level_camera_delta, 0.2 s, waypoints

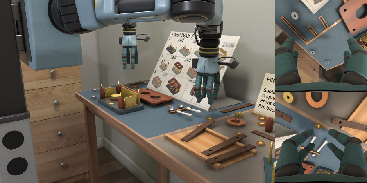R 217 275 891, -1 100 1, -50 0 -87, 32, tips 19 -24 131, 19 24 131, -19 23 131, -19 -24 131. L -39 234 1310, 0 100 0, -11 0 -99, 112, tips 19 66 131, 19 -66 131, -19 -66 131, -19 66 131. Base. Camera 1179, -1 27 96, 100 3 0

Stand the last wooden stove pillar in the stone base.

R600511442500527499501t500500500i500499500m500500500r500500500 L500500501500501500500t500499500i500501500m500501500r500500500 B500500500
